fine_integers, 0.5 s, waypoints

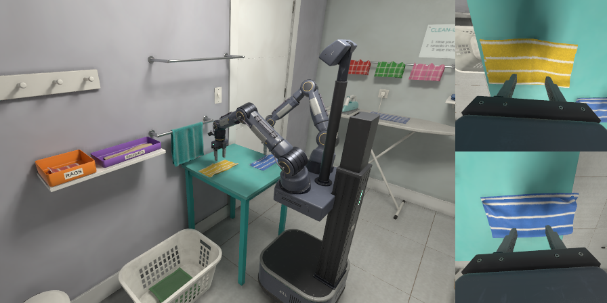R 441 -155 83, 0 0 -100, 8 -100 0, 60. L 614 144 83, -1 0 -100, -5 -100 0, 60. Base. Camera -467 1231 796, 62 -67 -40, -73 -68 1
44143,-15521,8266,31368,1240,-2,6006,61366,14383,8259,-31400,733,82,5969,0,0,0

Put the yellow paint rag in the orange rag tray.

44017,-15262,8240,31389,343,-18,6006,61555,14774,8222,-31447,-162,-26,5969,-5,11,-2
